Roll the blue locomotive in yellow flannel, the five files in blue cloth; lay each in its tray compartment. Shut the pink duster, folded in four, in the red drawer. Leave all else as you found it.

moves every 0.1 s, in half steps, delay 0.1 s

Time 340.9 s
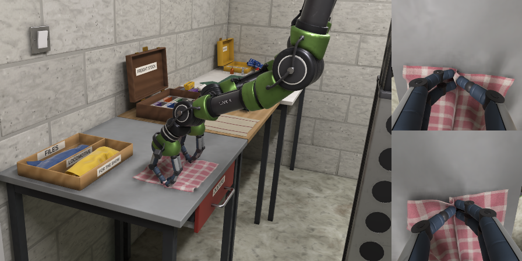C519 R505642586500600499592500461000t500490646i512505647m488504647e594541589 L486643540501600499406501535001t500509642i512488645m488494644e566543497

Rt500518491i500488494m500487493
L502504498
hold
Rt500517492m500487494
R504506502
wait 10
R506504500t500518491i500487494m500486493 L502502498t500491496i500512496m500505498
R506502500 Lt500490496
Rm500485493
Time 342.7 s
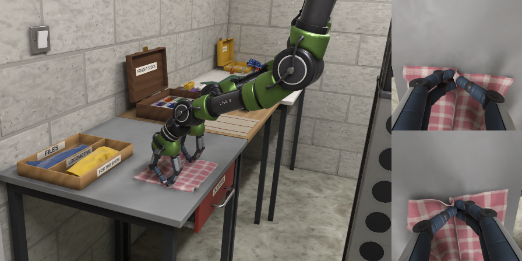C519 R505643586500600499592500461000t500492646i512505647m488505647e594541589 L486643540501600499406501535000t500508642i512487645m488494644e566543497

R504502502t500519490 L502500498m500505498
Li500513496
Lt500491496m500506498
Lm500507497
L502502498t500491496i500510496
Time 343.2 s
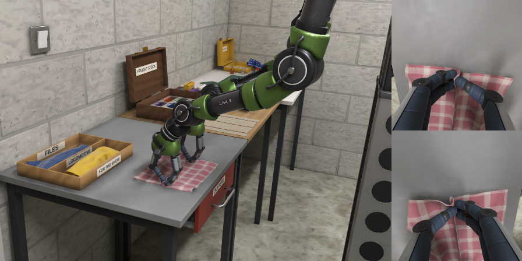C519 R505643586500600499592500461000t500492646i512505647m488505647e594541589 L486643540501600499406501535000t500506642i512492645m488492645e566543496

hold
Lm500508497
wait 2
R504500500502500498500 L502500498
R504498500 L502498498500500502500
R504494500 L504494498
R504490500 L504490500
R504488500t500518491 L502486500m500509496
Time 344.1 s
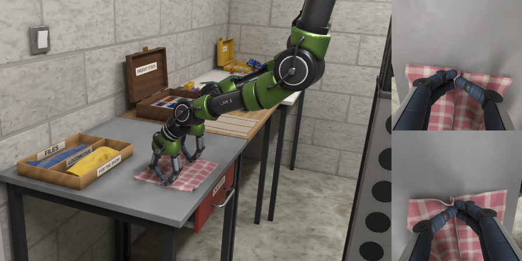C519 R505642586501600500592499461000t500492645i512505647m488505647e594541589 L486643540500600500406501535000t500506642i512492645m488492645e567544496

R504486500i500487494 L502482500
R502482500 L502480498
R502478500 L502476498
R502474500 L502472498
R504468500 L504468498
